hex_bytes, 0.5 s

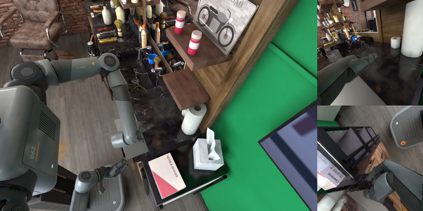R -152 952 250, 78 1 63, -1 100 0, 24, tips 17 26 124, 25 67 124, 6 67 125, -14 67 121. L -45 888 403, 40 92 1, -8 4 -100, 4, tips 71 -87 86, 29 -105 120, 6 -110 128, -17 -101 123. Camera 1851, 3 83 56, 100 -4 0

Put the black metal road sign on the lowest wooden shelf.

4268089AF7F38C4807C0380080080080080080080080080080080080071943539B8178017C8F668008008008008008008008008008017EE7F9
